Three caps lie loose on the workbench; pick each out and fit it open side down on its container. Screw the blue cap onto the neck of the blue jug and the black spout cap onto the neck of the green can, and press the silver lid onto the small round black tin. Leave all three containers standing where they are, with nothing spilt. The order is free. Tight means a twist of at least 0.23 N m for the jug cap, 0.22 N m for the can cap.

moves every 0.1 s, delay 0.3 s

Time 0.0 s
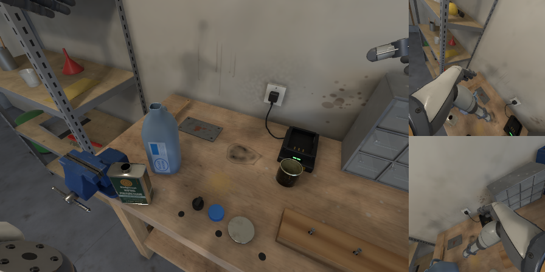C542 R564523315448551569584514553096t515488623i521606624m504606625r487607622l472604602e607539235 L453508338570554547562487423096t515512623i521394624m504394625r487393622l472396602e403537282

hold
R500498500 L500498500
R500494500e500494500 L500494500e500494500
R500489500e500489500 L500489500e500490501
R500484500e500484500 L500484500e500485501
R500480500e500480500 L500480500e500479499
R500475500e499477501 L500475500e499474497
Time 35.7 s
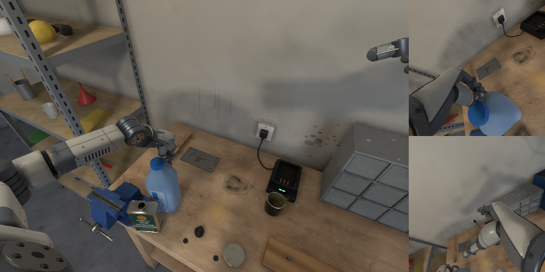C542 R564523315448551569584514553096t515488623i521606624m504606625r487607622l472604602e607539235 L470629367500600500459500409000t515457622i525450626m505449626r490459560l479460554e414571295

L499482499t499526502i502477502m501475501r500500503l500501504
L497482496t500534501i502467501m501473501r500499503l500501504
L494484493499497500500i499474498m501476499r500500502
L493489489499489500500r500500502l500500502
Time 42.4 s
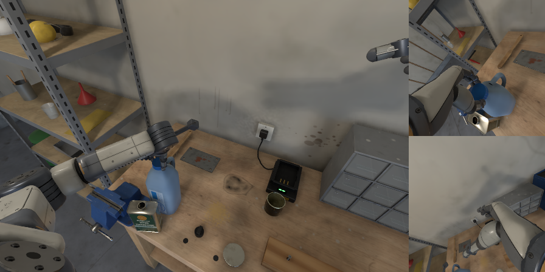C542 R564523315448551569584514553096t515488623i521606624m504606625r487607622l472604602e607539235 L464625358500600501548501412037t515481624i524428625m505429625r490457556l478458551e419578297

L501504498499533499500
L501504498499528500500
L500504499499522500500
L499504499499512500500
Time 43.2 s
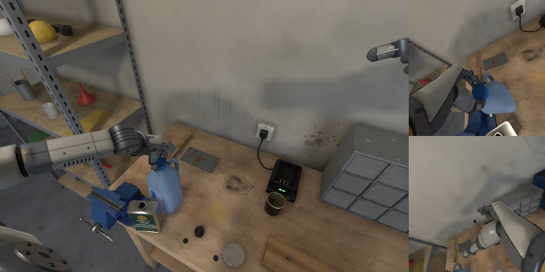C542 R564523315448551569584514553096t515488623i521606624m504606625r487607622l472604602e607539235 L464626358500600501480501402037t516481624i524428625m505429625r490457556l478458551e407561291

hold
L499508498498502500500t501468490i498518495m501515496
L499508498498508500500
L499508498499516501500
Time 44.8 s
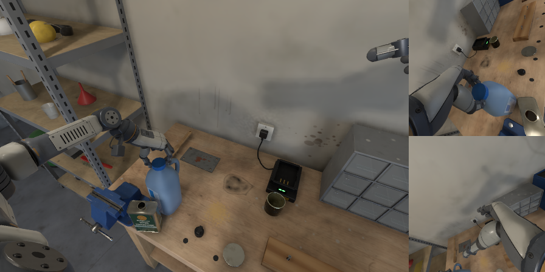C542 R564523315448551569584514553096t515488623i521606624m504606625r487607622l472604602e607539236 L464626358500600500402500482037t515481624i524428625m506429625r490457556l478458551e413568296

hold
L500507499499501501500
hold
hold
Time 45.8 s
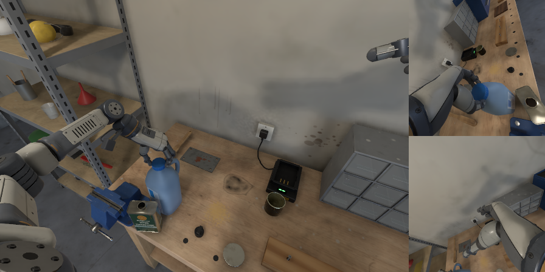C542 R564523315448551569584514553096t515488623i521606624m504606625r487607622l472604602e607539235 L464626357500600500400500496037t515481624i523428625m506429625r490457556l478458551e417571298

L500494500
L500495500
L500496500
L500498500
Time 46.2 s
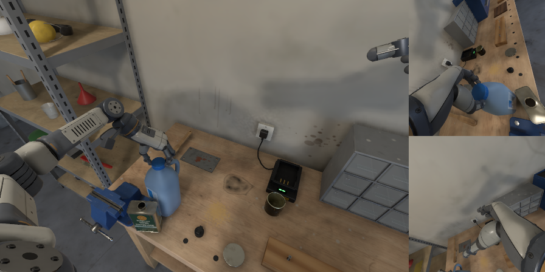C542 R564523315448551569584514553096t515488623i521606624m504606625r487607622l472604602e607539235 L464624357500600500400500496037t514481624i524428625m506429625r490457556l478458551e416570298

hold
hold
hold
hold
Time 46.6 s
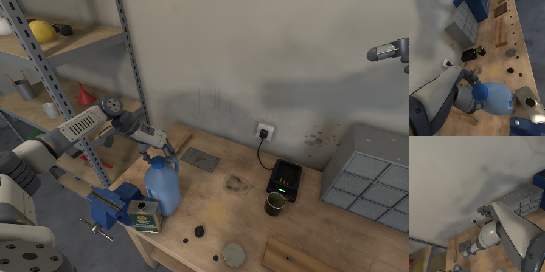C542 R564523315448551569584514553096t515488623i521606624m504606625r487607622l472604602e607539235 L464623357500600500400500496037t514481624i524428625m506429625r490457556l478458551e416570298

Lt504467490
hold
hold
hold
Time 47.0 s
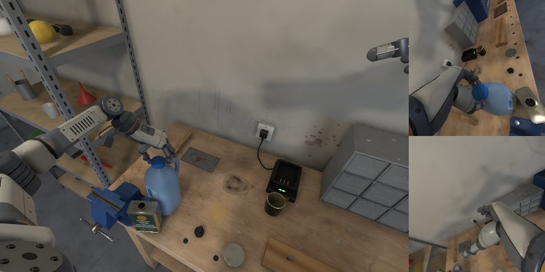C542 R564523315448551569584514553096t515488623i521606624m504606625r487607622l472604602e607539235 L464623357500600500400500496037t514481624i524428625m506429625r490457556l478458551e416570298

L501500502500497500500
L502499505500493500500
L502499508500489500500
L503499510501486500500
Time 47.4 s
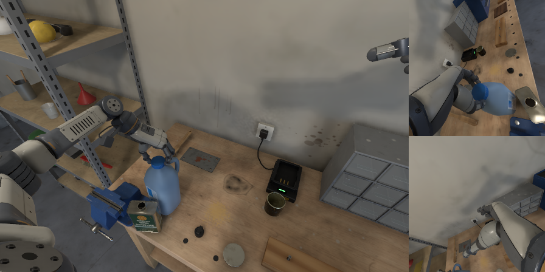C542 R564523315448551569584514553096t515488623i521606624m504606625r487607622l472604602e607539235 L464623357500600500400500495037t515481624i524428625m506429625r490457556l478458551e416570298

L503499510501484500500
L503499510500484500500
L503500510500485500500
L503500509500485500500
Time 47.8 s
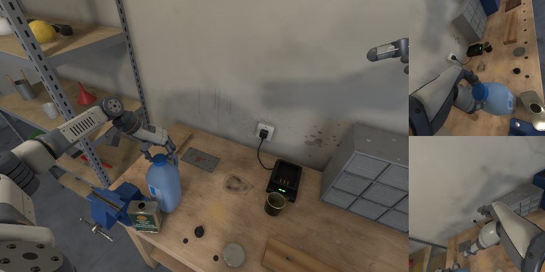C542 R564523315448551569584514553096t515488623i521606624m504606625r487607622l472604602e607539235 L465623362500600500403500474037t515481624i524428625m506429625r490457556l478458551e415570297

L503501508500484500500e497494499
L503501508501484500500
L502501507501487500500
L501503506500489500500
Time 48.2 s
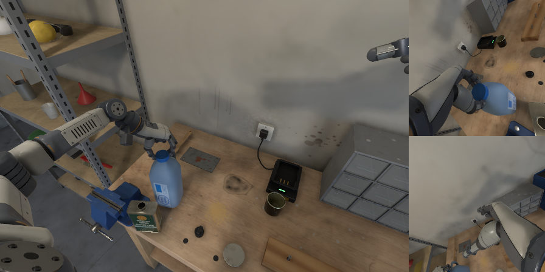C542 R564523315448551569584514553096t515488623i521606624m504606625r487607622l472604602e607539235 L466623365500600499411500455037t515481624i524428625m506429625r490457556l478458551e415569297

L501504504500492500500
L501504501500496500500t505467490
L500503500
L500502500t504475494i498513497m500512496
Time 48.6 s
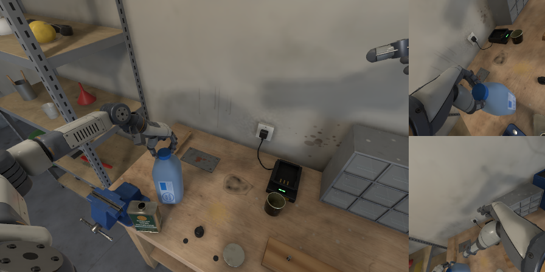C542 R564523315448551569584514553096t515488623i521606624m504606625r487607622l472604602e607539235 L467625368500600500422500438037t515481624i524428625m506429625r490457556l478458551e415568297

L500501500t500491499i499505499m500504499
Lt498501500i500499500m500499500
Lt498503500i500497500m500496500
Lt499504499i500495500m500494500
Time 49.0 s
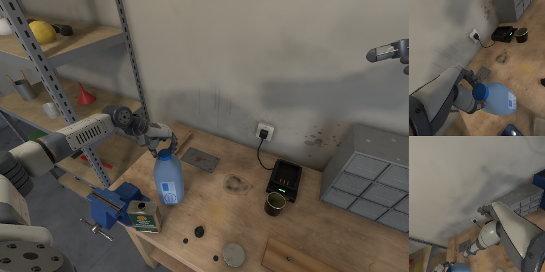C542 R564523315448551569584514553096t515488623i521606624m504606625r487607622l472604602e607539235 L467626368500600500422500437038t516481624i523428625m506429625r490457556l478458551e415569297

Lt500511500i500486500m500485500r500500503l501502503
Lt500509500i500490500m500489500r500501504l500501503
Lt500505500r500502507l501502506
Lr500501504l500501504
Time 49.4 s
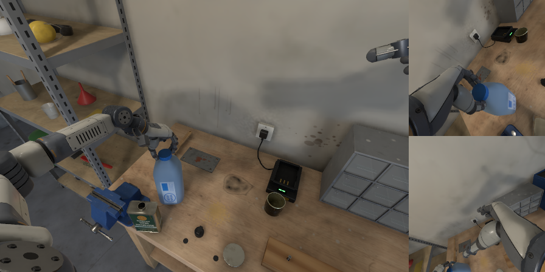C542 R564523315448551569584514553096t515488623i521606624m504606625r487607622l472604602e607540235 L467626368500600500422500437047t515486624i523423625m506424625r490457556l478458551e415569297

Lt500499500r500500504
Lr500500502l500500502
Lr500500502
Lr500500502l501500502
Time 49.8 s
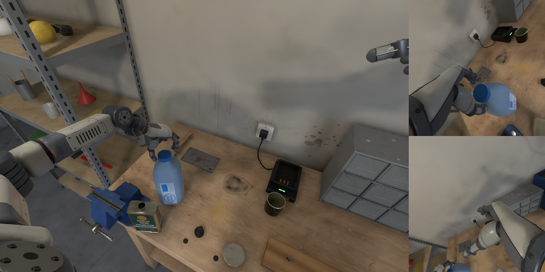C542 R564523315448551569584514553096t515488623i521606624m504606625r487607622l472604602e607539235 L467626368500600500422500437063t515492624i523415625m506414625r490459563l478460557e415569297

L500500499
L500500498500498500500r500501501
L500500498500489500500r500501501
L500499498500480500500
L500500498499472500500
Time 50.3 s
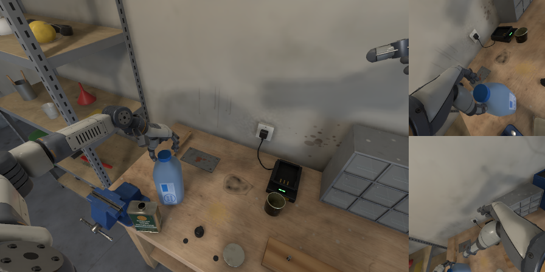C542 R564523315448551569584514553096t515488623i521606624m504606625r487607622l472604602e607539235 L467626368500600500425500434062t515492624i523415625m506414625r490460566l479461559e414568297

L500501499499468501500
L501500500500464500500
L501500500500459500500
L501500501500455500500
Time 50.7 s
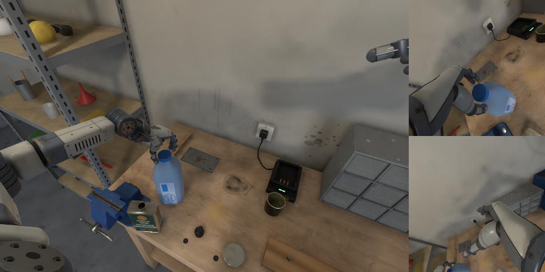C542 R564523315448551569584514553096t515488623i521606624m504606625r487607622l472604602e607540235 L467626367499600499458499409062t515492624i523415625m506414625r490460566l479461559e412566295

L500499502501455500500
L500499501501455501500
L500500500500455501500
L500501500500459501500
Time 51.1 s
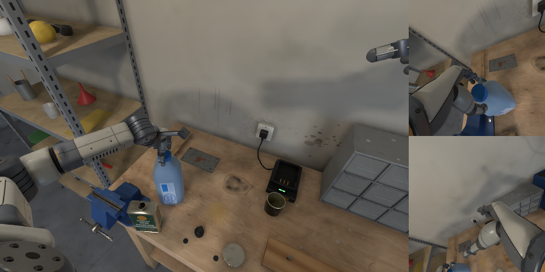C542 R564523315448551569584514553096t515488623i521606624m504606625r487607622l472604602e607539235 L467625368500600500515500401062t515492624i523415625m506414625r490460566l479461559e418574298

L500501500500467500500
L500500500500478500500
L500500500499490501500
hold
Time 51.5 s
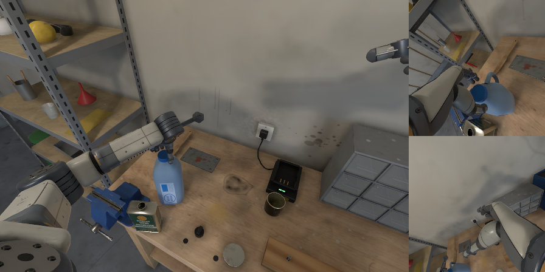C542 R564523315448551569584514553096t515488623i521606624m504606625r487607622l472604602e607539235 L467625367500600500569500427062t515492624i523415625m506414625r490460566l479461559e432583304

L500501500500500500500
L500500500
hold
hold
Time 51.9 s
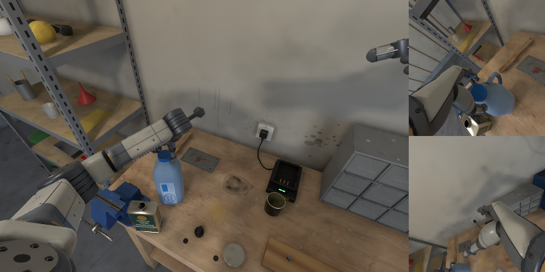C542 R564523315448551569584514553096t515488623i521606624m504606625r487607622l472604602e607539235 L467625367500600500575500434062t515492624i523415625m506414625r490460566l479461559e435584305

hold
L499500498
L498500497t500494500i500505500m500505500
L498500498
Li500505500m500505500
Lt500496500i500505500m500505500
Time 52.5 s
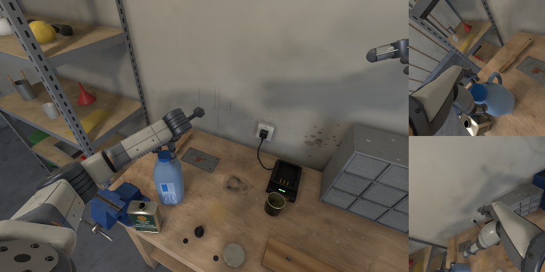C542 R564523315448551569584514553096t515488623i521606624m504606625r487607622l472604602e607539235 L467625367500600500575500434062t515492624i523415625m506414625r490460566l479461559e434584305

Lt500496500i500505500m500505500
Lt500496500i500505500m500505500
Lt500496500i500505500m500505500
Lt500496500i500505500m500505500
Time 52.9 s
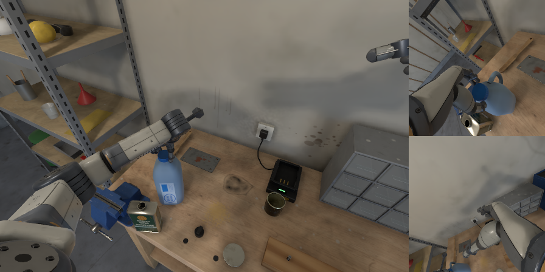C542 R564523315448551569584514553096t515488623i521606624m504606625r487607622l472604602e607539235 L466625367500600500575500434049t515485624i523422625m506421626r490460566l479461559e434584304

Lt500501500i501500500m500505500
Lt500499500i500501500m500501500
Lt501486498i499506499m500505498r500500498l500500499
Lt502473494i499513497m500510496r500500497l500500497
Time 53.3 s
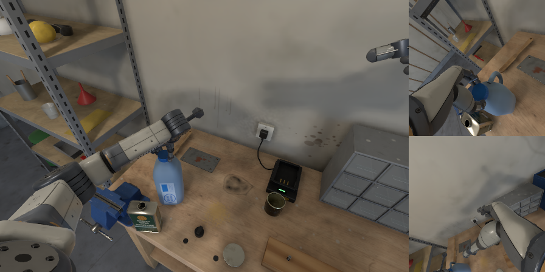C542 R564523315448551569584514553096t515488623i521606624m504606625r487607622l472604602e607539235 L467625367500600500575500434042t515484624i524426626m506428626r490460566l479461559e434584304

Lt503466490i498517496m500515494
Lr500500497
L500500500i498518496m500516495r500500497l501499498
Lt503468490r500500497l501499498
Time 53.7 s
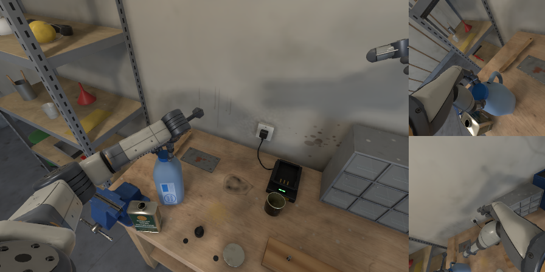C542 R564523315448551569584514553096t515488623i521606624m504606625r487607622l472604602e607539235 L467625367500600500575500434038t515480624i524427625m506428625r490460563l479460557e434584304

Lr500500497l501499498
Lr500500497l500500498
hold
Lm499516494r500499498l500500498
L500501500
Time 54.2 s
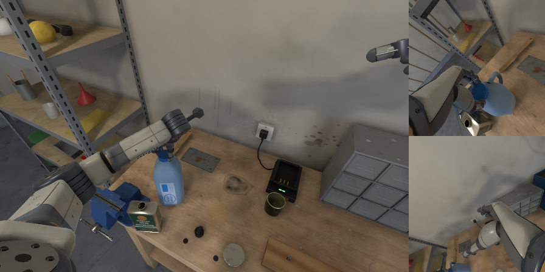C542 R564523315448551569584514553096t515488623i521606624m504606625r487607622l472604602e607540235 L467625367500600500575500434037t515480624i525427625m506428625r490460560l479459554e434584304

L500503500
L500506500r499499499l500499499
L499509499
L499512499
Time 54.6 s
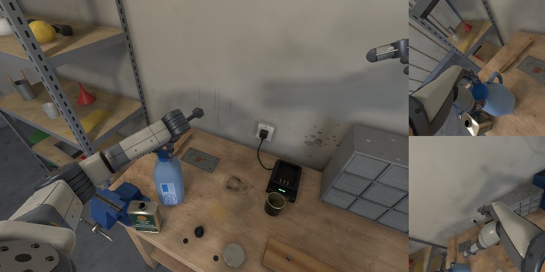C542 R564523315448551569584514553096t515488623i521606624m504606625r487607622l472604602e607540235 L467626367500600500575500434037t515480624i524427625m505428625r491459558l479459552e434584304

L499512500m500515495r500499499
L500512500499502500500
L500512500498509500500
L500511500498518500500
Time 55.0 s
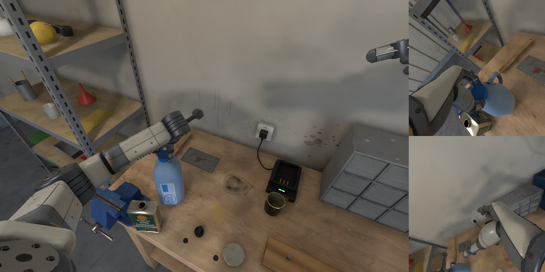C542 R564523315448551569584514553096t515488623i521606624m504606625r487607622l472604602e607540236 L466626367500600501575501434037t514481624i524428625m505429624r490458557l478458551e434584305

L499511500499528500500
L500511500499536500500
L500511499498539500500
L500511499498539501500
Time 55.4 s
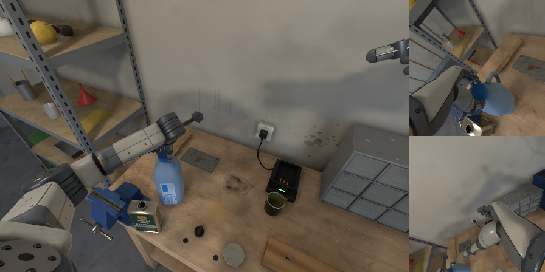C542 R564523315448551569584514553096t515488623i521606624m504606625r487607622l472604602e607540236 L466626367500600501556501417037t514481624i524428625m505429624r490458556l478458551e427582302

L500511499499538500500
L500511500499539500500
L500511499499539500500
L499511499498538500500
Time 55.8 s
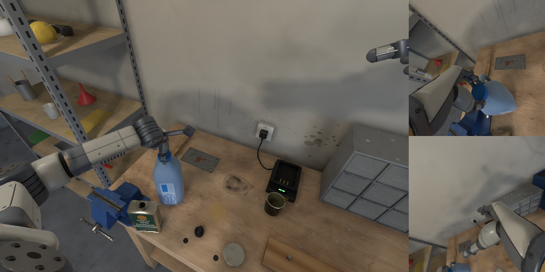C542 R564523315448551569584514553096t515488623i521606624m504606625r487607622l472604602e607540236 L466626367500600501495501400037t514481624i524428625m505429624r490458556l478458551e416573297

L499511499499536500500e497490501
L499510499499533500500
L498510499499533501500t498467490r500499499
L498510499499534501500
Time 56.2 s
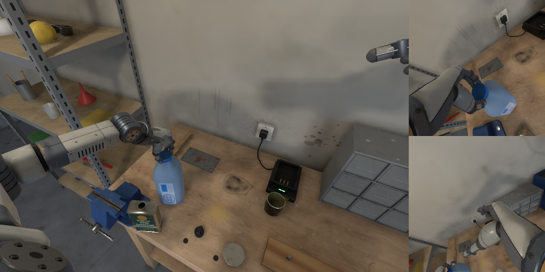C542 R564523315448551569584514553096t515488623i521606624m504606625r487607622l472604602e607540236 L467626367500600501444501417037t519481624i524428625m505430624r490458556l478458551e412566295

L498510499499536501500
L499510498499537501500t496467490
L500510498499536500500
L499510498499531500500t495467490
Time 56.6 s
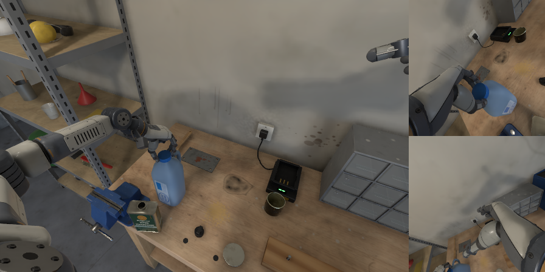C542 R564523315448551569584514553096t515488623i521606624m504606625r487607622l472604602e607539236 L466626368500600500414500448037t519481624i524428625m505430624r490457556l478458551e415569299

L499510498500523501500
L499510499500511501500
L499510499499504501500
hold
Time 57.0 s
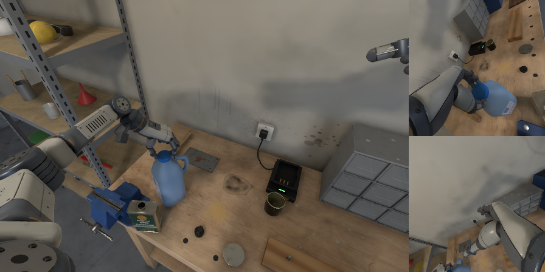C542 R564523315448551569584514553096t515488623i521606624m504606625r487607622l472604602e607539236 L467626367501600501401501489037t517481624i524428625m505430624r490457556l478458551e424573305

hold
L498511499t496467490
L498513499
L498514499
L498514499t502467490
hold
